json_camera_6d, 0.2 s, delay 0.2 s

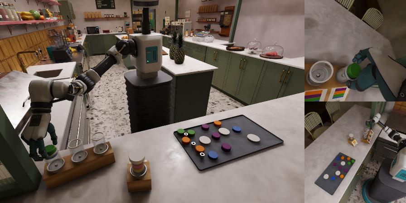R -381 177 567, 2 88 48, 4 48 -88, 58, tips 15 11 124, 24 81 125, 6 85 125, -10 40 60, -22 40 54. Base. Camera 580, -2 -88 -48
{"arm": {"position": [-0.381, 0.177, 0.567], "rotation": [0.999, -0.039, 0.026, 0.041, 0.477, -0.878], "gripper": 0.058, "thumb": [0.015, 0.011, 0.124], "index": [0.024, 0.081, 0.125], "middle": [0.006, 0.085, 0.125], "ring": [-0.010, 0.040, 0.060], "little": [-0.022, 0.040, 0.054]}, "base": [0.000, 0.000, 0.000]}

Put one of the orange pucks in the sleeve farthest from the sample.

{"arm": {"position": [-0.377, 0.155, 0.557], "rotation": [0.998, -0.048, 0.041, 0.059, 0.479, -0.876], "gripper": 0.054, "thumb": [0.015, 0.012, 0.124], "index": [0.024, 0.081, 0.125], "middle": [0.006, 0.082, 0.125], "ring": [-0.010, 0.040, 0.063], "little": [-0.021, 0.040, 0.059]}, "base": [0.000, 0.000, 0.000]}
